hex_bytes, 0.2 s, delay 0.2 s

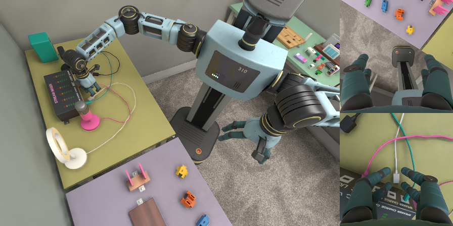R -306 775 549, 4 100 6, 82 0 -58, 20, tips 19 -19 131, 19 17 130, -19 18 130, -19 -17 130. L 289 474 179, 0 100 0, -87 0 50, 112, tips 19 66 131, 19 -66 131, -19 -66 131, -19 66 131. Base. Camera 1612, 12 86 49, 99 -13 0

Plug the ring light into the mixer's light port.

7F4803891800800800C93800800800800800800800800800800800800800800800800800800000800800800800800800800800800800800800800800800
